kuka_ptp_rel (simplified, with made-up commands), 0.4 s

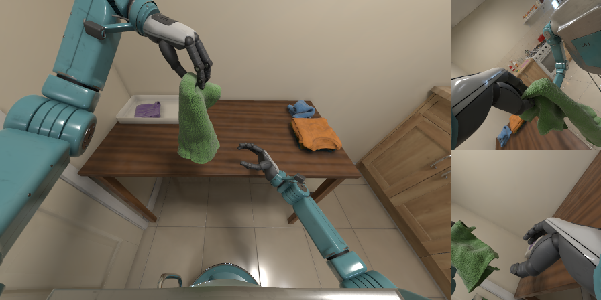R joints 12 15 -18 87 136 -40 -13, 486 -63 944, 0 94 34, 100 1 0, 62, tips 15 9 124, 21 85 125, 4 85 125. L joints 88 16 -34 65 109 -104 -50, 496 66 1193, -12 -32 -94, 32 88 -34, 1, tips 19 -41 123, 22 -59 126, 4 -55 124. Torso joints 299. Base. Head 0 49. Camera 150 0 1352, 66 0 -75, 0 -100 0

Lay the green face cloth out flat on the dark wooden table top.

R: PTP_REL {A1 -0.71, A2 -3.03, A3 0.00, A4 -2.16, A5 0.72, A6 -1.56, A7 -1.56}
R: GRIP(57.6)
R: SET_thumb({thumb_x -0.1, thumb_y 2.3, thumb_z 0.0})
R: SET_index({index_x 0.0, index_y -3.2, index_z 0.0})
R: SET_middle({middle_x 0.0, middle_y -2.2, middle_z 0.0})
L: GRIP(0.0)
